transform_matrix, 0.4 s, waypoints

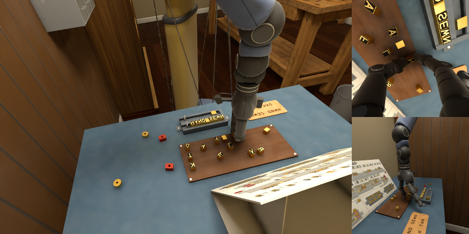R 337 -711 31, 0 0 -100, -14 99 0, 65, tips 0 -16 177, 15 16 178, -15 125 156. Base. Camera 353 -1179 528, -34 65 -68, 92 38 -10
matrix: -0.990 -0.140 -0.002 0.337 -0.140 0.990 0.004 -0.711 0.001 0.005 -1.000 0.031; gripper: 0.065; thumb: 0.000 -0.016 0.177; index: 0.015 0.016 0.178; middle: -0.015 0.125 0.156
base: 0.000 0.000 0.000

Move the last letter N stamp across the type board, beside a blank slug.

matrix: -0.991 -0.131 -0.005 0.336 -0.131 0.991 0.010 -0.711 0.003 0.010 -1.000 0.031; gripper: 0.075; thumb: 0.000 -0.028 0.177; index: 0.015 0.020 0.178; middle: -0.015 0.127 0.155
